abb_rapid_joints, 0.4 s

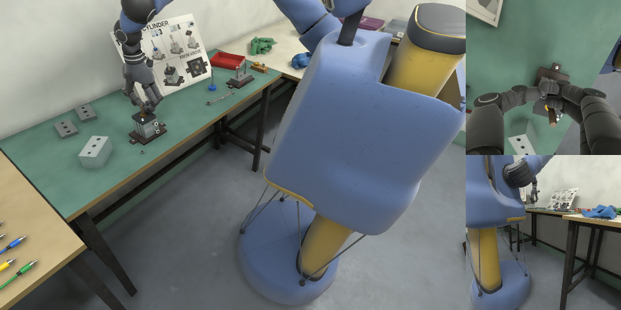R joints 130 -1 -114 101 -57 34 8, 633 214 891, 0 0 -100, -99 -11 0, 1, tips 0 -14 159, 15 3 156, -15 15 161. Torso joints 443. Base. Camera -19 752 1420, 33 -64 -69, -87 -49 4
MoveAbsJ [130.4,-1.4,-113.7,101.3,-57.5,34.5,8.1], vmax, fine, tool0;
g_MoveTo 0.6;
Set_thumb [0.0,-14.3,158.8];
Set_index [15.2,3.2,155.6];
Set_middle [-15.2,14.5,160.6];
Set_torso [443.2];
Set_base [0.0,0.0,0.0];

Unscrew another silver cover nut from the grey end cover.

MoveAbsJ [135.0,-3.6,-119.5,101.5,-48.8,37.1,-34.3], vmax, fine, tool0;
g_MoveTo 0.0;
Set_thumb [0.0,-1.6,151.4];
Set_index [15.2,1.2,155.5];
Set_middle [-15.2,0.5,154.0];
